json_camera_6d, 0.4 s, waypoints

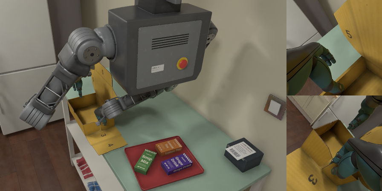R -206 144 1288, 3 69 73, -64 -54 54, 0, tips 10 40 123, 21 52 126, 5 52 124, -13 50 123. L -359 -20 1429, 3 83 56, 28 53 -80, 60, tips 15 -9 124, 20 -84 125, 4 -84 125, -12 -85 121. Base. Camera 865, 5 -84 -53
{"right": {"position": [-0.206, 0.144, 1.288], "rotation": [-0.765, 0.485, -0.423, -0.643, -0.540, 0.543], "gripper": 0.000, "thumb": [0.010, 0.040, 0.123], "index": [0.021, 0.052, 0.126], "middle": [0.005, 0.052, 0.124], "ring": [-0.013, 0.050, 0.123]}, "left": {"position": [-0.359, -0.020, 1.429], "rotation": [0.959, -0.184, 0.216, 0.282, 0.533, -0.797], "gripper": 0.060, "thumb": [0.015, -0.009, 0.124], "index": [0.020, -0.084, 0.125], "middle": [0.004, -0.084, 0.125], "ring": [-0.012, -0.085, 0.121]}, "base": [0.000, 0.000, 0.000]}

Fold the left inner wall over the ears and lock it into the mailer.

{"right": {"position": [-0.202, 0.156, 1.298], "rotation": [-0.764, 0.479, -0.433, -0.645, -0.537, 0.544], "gripper": 0.000, "thumb": [0.020, 0.073, 0.106], "index": [0.019, 0.028, 0.115], "middle": [0.005, 0.045, 0.121], "ring": [-0.012, 0.042, 0.119]}, "left": {"position": [-0.368, -0.035, 1.444], "rotation": [0.994, -0.078, 0.074, 0.106, 0.626, -0.773], "gripper": 0.060, "thumb": [0.015, -0.009, 0.125], "index": [0.020, -0.084, 0.125], "middle": [0.004, -0.084, 0.125], "ring": [-0.012, -0.084, 0.121]}, "base": [0.000, 0.000, -0.001]}
